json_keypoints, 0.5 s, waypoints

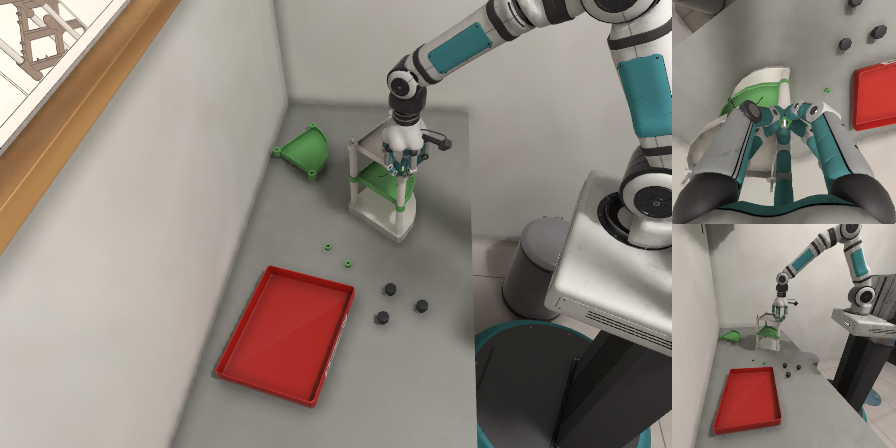R 549 -30 271, 0 0 -100, 87 50 0, 13, tips 0 -14 146, 14 -5 146, 8 12 146, -9 11 146, -13 -4 145. Base. Camera 233 787 1110, 34 -54 -77, -88 -48 -5
{"arm": {"points": [548.8, -29.4, 390.7, 534.4, -38.0, 270.8, 562.7, -21.9, 270.7], "thumb": [0.0, -13.8, 146.1], "index": [14.4, -4.5, 146.1], "middle": [8.5, 12.5, 145.8], "ring": [-8.5, 11.0, 145.6], "little": [-12.6, -4.2, 145.4]}, "base": [0.0, 0.0, 0.000]}

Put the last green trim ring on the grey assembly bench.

{"arm": {"points": [548.2, -29.6, 415.8, 538.9, -35.0, 295.9, 556.7, -24.9, 295.7], "thumb": [0.0, -3.9, 140.5], "index": [0.7, -0.6, 137.6], "middle": [0.9, 0.9, 137.7], "ring": [-0.5, 0.0, 137.6], "little": [-1.6, -0.2, 138.4]}, "base": [-0.1, 0.1, 0.000]}
